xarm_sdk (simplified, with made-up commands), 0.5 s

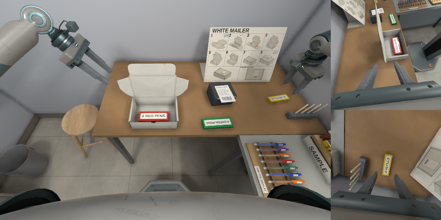R 620 -659 890, 5 -25 -97, 98 18 0, 62. L 593 244 1001, -1 -53 -85, -100 1 0, 61. Base. Head -1 56. Camera 127 -2 1420, 56 -1 -83, -1 -100 0
right.set_servo_cartesian([619.8, -658.9, 889.7, 179.8, 15.0, 100.1])
right.set_gripper_position(410)
left.set_servo_cartesian([593.4, 244.3, 1001.5, -179.9, -31.9, -90.7])
left.set_gripper_position(402)
base.move(0.0, 0.0, 0.0)
head.move(-0.8, 55.8)

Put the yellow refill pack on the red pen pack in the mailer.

right.set_servo_cartesian([622.7, -660.4, 808.7, 179.8, 15.0, 100.1])
left.set_servo_cartesian([593.6, 244.2, 1001.5, -179.9, -31.9, -90.7])
base.move(0.2, 0.0, 0.0)
